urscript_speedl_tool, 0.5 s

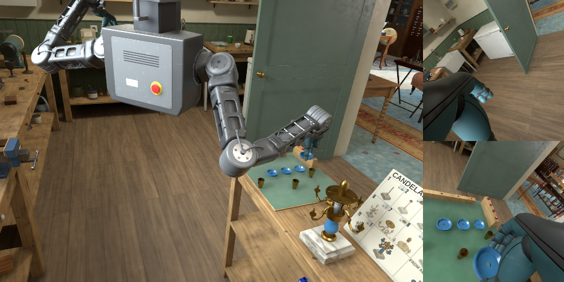R 431 611 1119, 1 100 -2, 39 2 92, 48, tips 15 15 125, 24 77 125, 6 77 125, -10 42 56. L -498 290 1666, 0 100 0, -43 0 -90, 96, tips 15 12 123, 21 -106 124, 4 -106 125, -13 -107 122. Base. Camera 861, 3 46 89, 100 -6 0

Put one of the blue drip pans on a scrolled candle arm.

speedl(in_tool([-0.105, -0.223, 0.008, 0.02, -0.02, -0.03]), a=5) # right
rq_move(167) # right
set_thumb([0.000, 0.000, 0.000]) # right
set_index([0.000, 0.000, 0.000]) # right
set_middle([0.000, 0.000, 0.000]) # right
set_ring([0.000, 0.000, 0.000]) # right
speedl(in_tool([0.000, 0.000, 0.000, 0.00, 0.00, 0.00]), a=5) # left
rq_move(0) # left
set_thumb([0.000, 0.000, 0.000]) # left
set_index([0.000, 0.000, 0.000]) # left
set_middle([0.000, 0.000, 0.000]) # left
set_ring([0.000, 0.000, 0.000]) # left
set_base([0.000, 0.000, 0.000])
